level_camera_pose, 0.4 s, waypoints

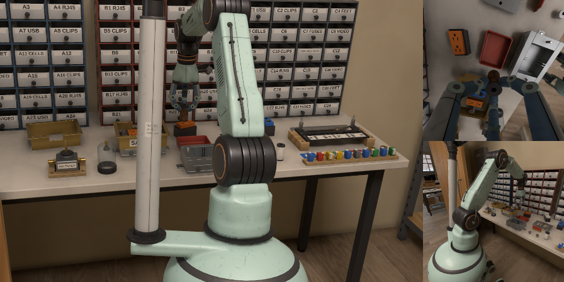R -57 577 1550, -1 100 -1, 5 0 -100, 21, tips 0 -18 146, 17 9 146, -16 9 146. Base. Camera 740, 2 41 91, 100 -6 0
R486644637499600499505500400021t500500500i500500500m500500500 B500500500

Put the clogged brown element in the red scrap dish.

R495660643500600499494499400007t500513494i484490491m516491491
